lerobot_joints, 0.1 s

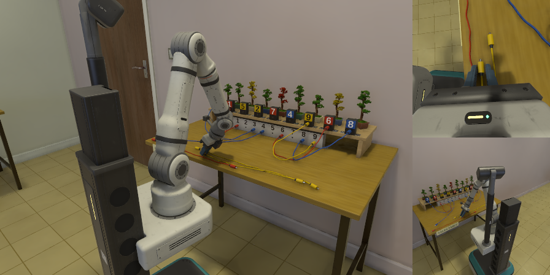R joints -14 15 137 60 42 -135, 377 213 21, -9 57 -82, 99 15 0, 20. Torso joints 310. Base. Camera -370 -766 568, 57 74 -36, 78 -63 -4
{"j1.pos": -14.3, "j2.pos": 15.0, "j3.pos": 136.9, "j4.pos": 59.5, "j5.pos": 41.6, "j6.pos": -134.7, "grip.pos": 18, "t1.pos": 310.2, "forward.pos": 0.0, "left.pos": 0.0, "turn_left.pos": 0.0}

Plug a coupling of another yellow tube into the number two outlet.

{"j1.pos": -14.4, "j2.pos": 15.5, "j3.pos": 137.1, "j4.pos": 60.3, "j5.pos": 41.1, "j6.pos": -135.6, "grip.pos": 18, "t1.pos": 310.3, "forward.pos": 0.1, "left.pos": 0.0, "turn_left.pos": 0.0}
